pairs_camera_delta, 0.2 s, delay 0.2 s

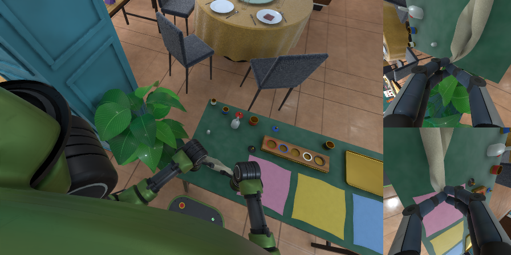R 223 229 852, 19 0 98, 33 -94 -6, 0, tips 0 -9 141, 12 2 144, -12 2 145. L 41 132 858, 22 -11 97, -30 94 18, 0, tips 0 6 145, 12 -3 147, -12 3 145. Base. Head 22 62. Camera 1004, 0 -47 -88

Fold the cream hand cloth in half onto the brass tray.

R: position x=-10 y=+23 z=-10 rotation rx=+0.0 ry=-0.1 rz=+0.0 thumb thumb_x=+0 thumb_y=+15 thumb_z=-7 index index_x=+0 index_y=-12 index_z=-6 middle middle_x=+0 middle_y=-14 middle_z=-8 | L: position x=-12 y=+14 z=-44 rotation rx=+6.3 ry=+2.2 rz=-1.1 thumb thumb_x=+0 thumb_y=-25 thumb_z=-16 index index_x=+0 index_y=+22 index_z=-12 middle middle_x=+0 middle_y=+16 middle_z=-10 | base forward=+0 left=+0 turn_left=+0.0
